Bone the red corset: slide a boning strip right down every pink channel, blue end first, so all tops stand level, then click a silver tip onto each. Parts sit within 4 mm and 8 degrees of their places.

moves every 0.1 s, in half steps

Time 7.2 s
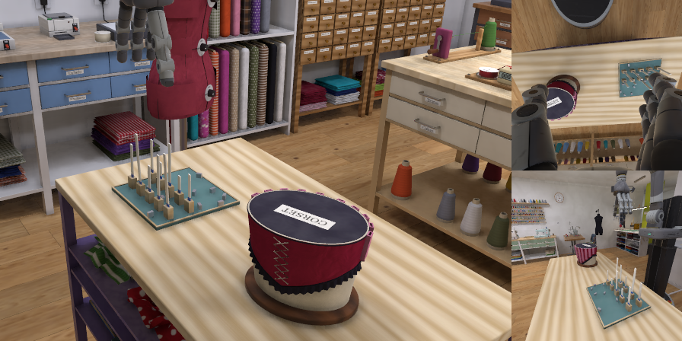C525 R454572520500600500454500589152t500408676i530590678m500590678r470590678e389484448

hold
Ri500503499r500503499
Ri500513494r500513494
Ri500520490r500520490
Ri500527483r500527483
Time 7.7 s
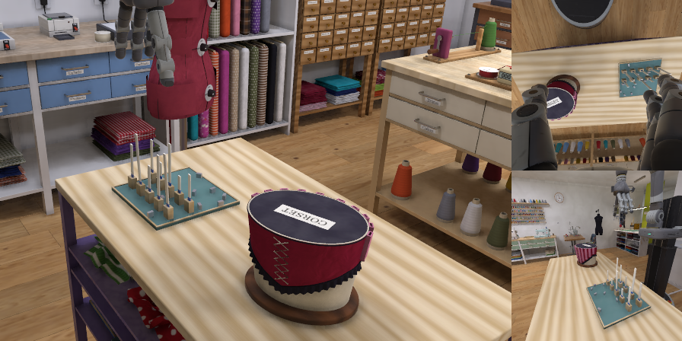C525 R454572520500600500454500589152t500408676i530606671m500590678r470606671e389484448

Ri500521485r500521485
Ri500514489r500514489
Ri500507494r500507494
hold
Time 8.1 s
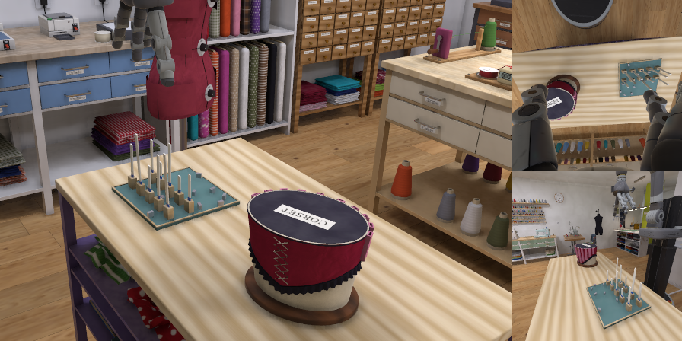C525 R454572520500600500454500589152t500407676i530624657m500590678r470624657e389484448

Rt500501500m500499500
R500498500t500509500m500491500
R500496500t500512500m500488500
R500494500t500511499m500489499
Rt500509499m500490499
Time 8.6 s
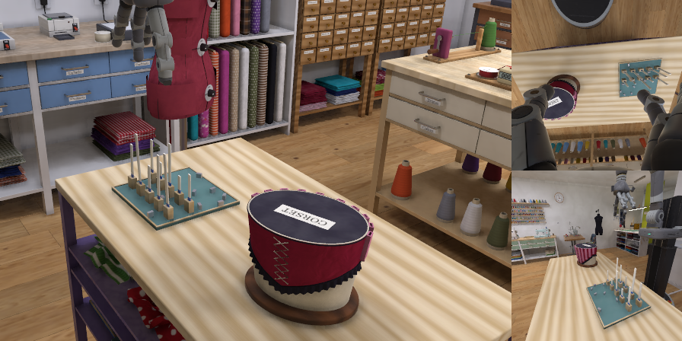C525 R454571520500600500454500589136t500419676i530625657m500578678r470625657e389484448

Rt500507500m500489500
Rt500507500m500488500
Rt500507500m500488500
Rt500507500m500488500
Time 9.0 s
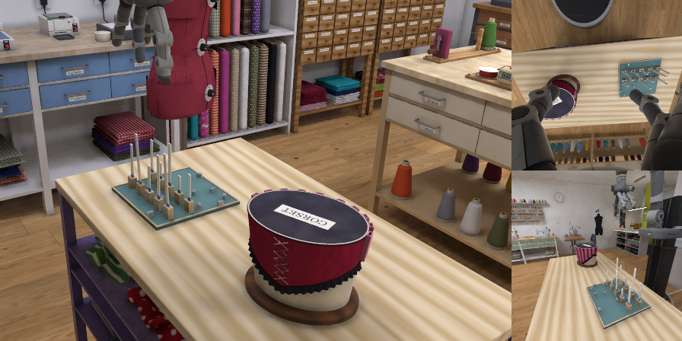C525 R454571520500600500454500589113t500427676i530625657m500564678r470625657e389484448

Rt500508500m500488500 B501500506
Rt500508499m500488500 B503500520
Rt500509500m500488500 B506500538
R497500503t500509500m500488500 B508500551
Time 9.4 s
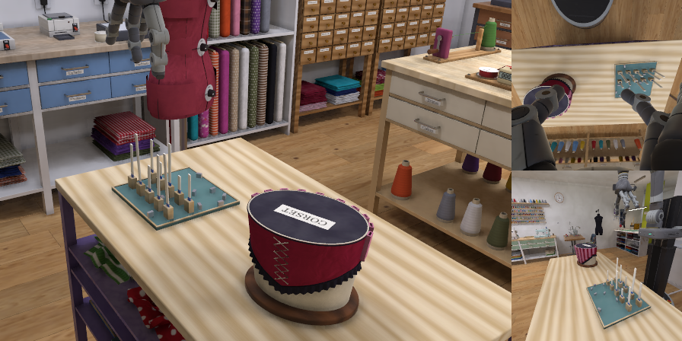C525 R450571526500600500449500586090t500436676i530625657m500549678r470625657e389484451

Rt500510500m500488500 B509500557
Rt500510500m500488500 B509500555
Rt500510500m500488500 B508500546
Rt500510500m500495500 B505500530
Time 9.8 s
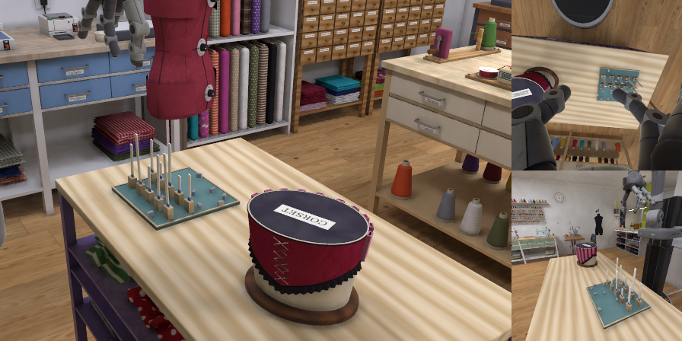C525 R436571541500600500436500577065t500447676i530625657m500535678r470625657e388484457

R501500499t500511500m500495500
R503500497t500512500m500496500
R503500497t500512500
Rt500512500
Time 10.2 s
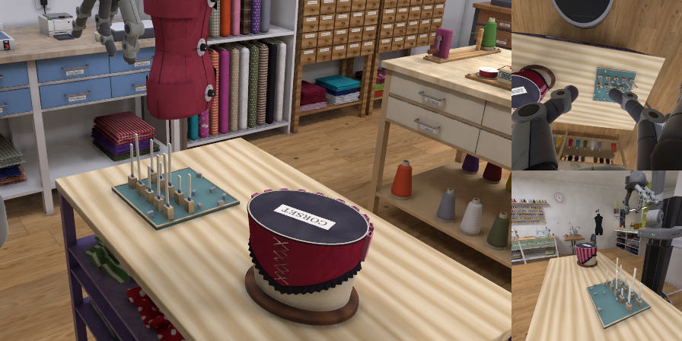C525 R434571543500600500434500575047t500459676i530625657m500529678r470625657e388484457

Rt500503499i500499501m500494499r500499501
Rt500502500i500501500m500499500r500501500
Rt500503499i500500501m500497499r500500501
Rt500511498i500495504m500489497r500495504
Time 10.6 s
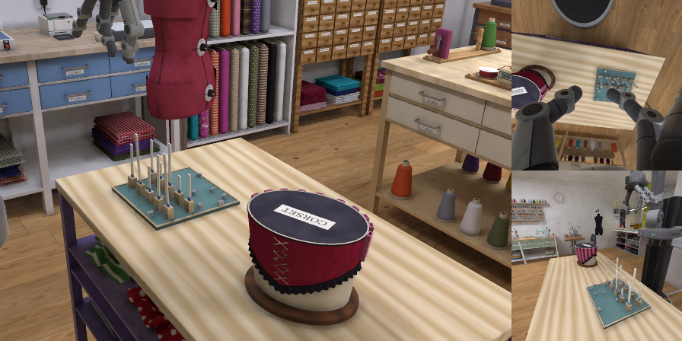C525 R434571542500600500435500576038t500465676i530625657m500526678r470625657e388484457

Rt500505500i500499500m500502500r500499500
Ri500502498m500505501r500502498
B502500500
B512500502
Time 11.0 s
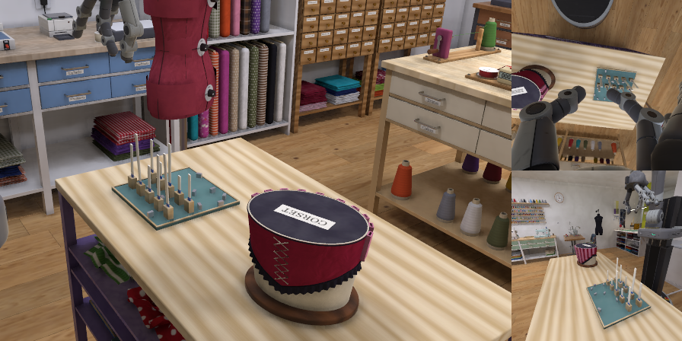C525 R435571543500600500435500576034t500470676i530624657m500527678r470624657e388484457

B528500505
B541500509
B547501510
B543501510
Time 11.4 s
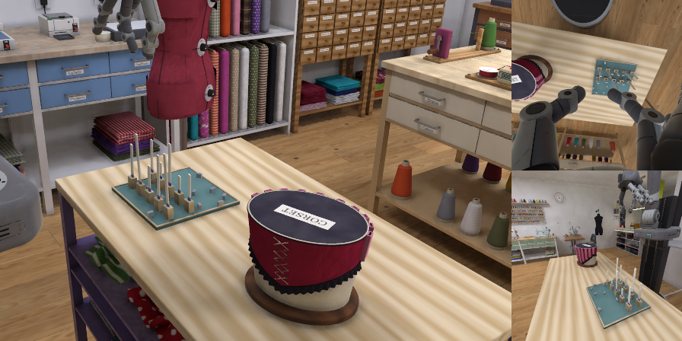C525 R445571555500600500433500574035t500469676i530625656m500528678r470625656e400484468

B532500506
B516500502
hold
hold
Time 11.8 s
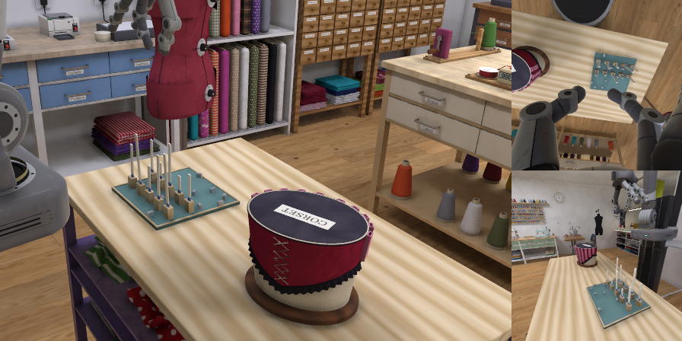C525 R449571561500600500432500573035t500469676i530625656m500528678r470625656e406484475

hold
hold
hold
hold
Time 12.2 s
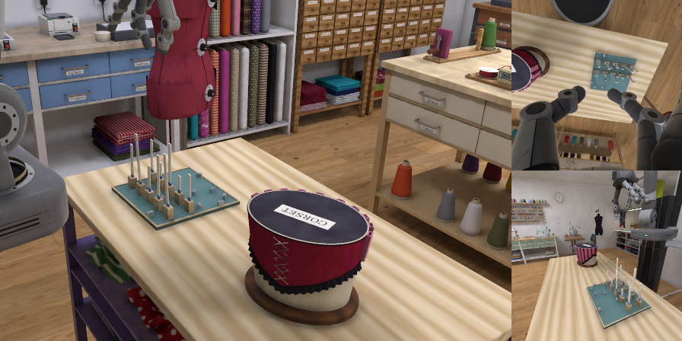C525 R449571561500600500432500573035t500469676i530625656m500528678r470625656e406484474

hold
hold
R497510508500508500500
R491520517500518500500
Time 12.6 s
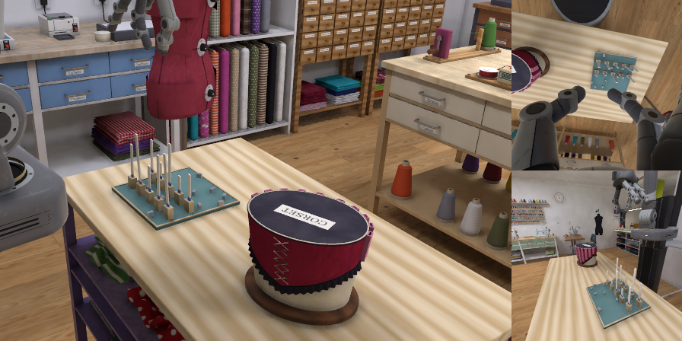C525 R449572562500600500434500575035t500469676i530625656m500528678r470625656e406484475

R486532526501528501500
R483540532501534501500
R485544533503536500500
R483542535503536500500
